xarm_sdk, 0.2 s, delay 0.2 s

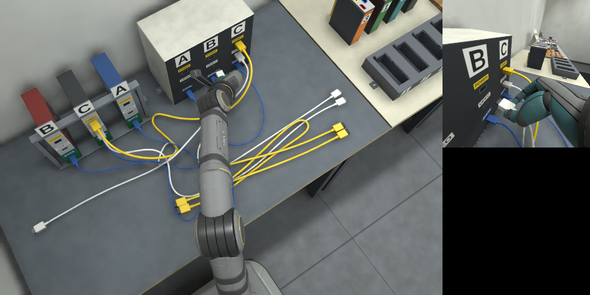R 609 -303 129, 61 -1 -79, -3 -100 -1, 6, tips 15 26 104, 13 52 105, 6 38 52. Base. Camera 91 40 1127, 32 -21 -92, -55 -84 0
arm.set_servo_cartesian([609.3, -302.9, 128.9, -179.4, -37.9, -1.8])
arm.set_gripper_position(67)
arm.move_thumb(15.1, 26.2, 104.1)
arm.move_index(13.0, 52.2, 104.8)
arm.move_middle(5.5, 38.0, 52.4)
base.move(0.0, 0.0, 0.0)

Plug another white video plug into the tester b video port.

arm.set_servo_cartesian([628.2, -309.5, 97.4, -180.1, -38.0, -2.2])
arm.set_gripper_position(0)
arm.move_thumb(14.0, 40.6, 99.6)
arm.move_index(15.6, 37.8, 100.0)
arm.move_middle(5.5, 37.7, 52.6)
